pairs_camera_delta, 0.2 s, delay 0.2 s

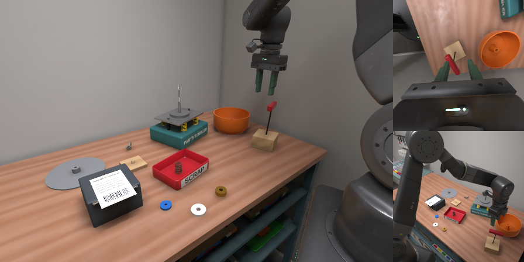R 242 -145 745, -1 91 42, -59 -34 73, 44. Base. Camera 402, 0 -91 -42

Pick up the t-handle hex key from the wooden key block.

position x=+30 y=+19 z=+8 rotation rx=+0.1 ry=-19.2 rz=-8.9 | base forward=+0 left=+0 turn_left=+0.0
